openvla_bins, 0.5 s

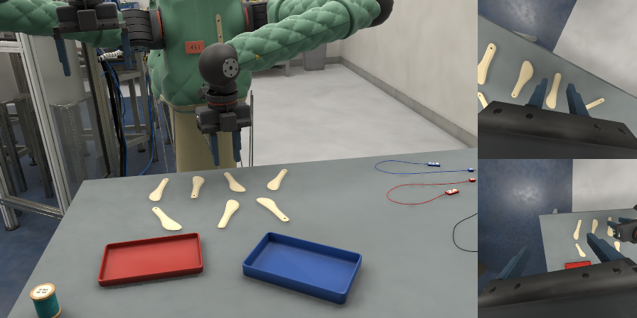R -289 -190 884, 5 91 40, 97 -15 20, 110. L -28 -3 967, 5 91 40, 94 -18 28, 38. Camera 430, -5 -91 -40

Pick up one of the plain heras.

128 128 128 128 128 128 255 129 153 138 128 128 128 87
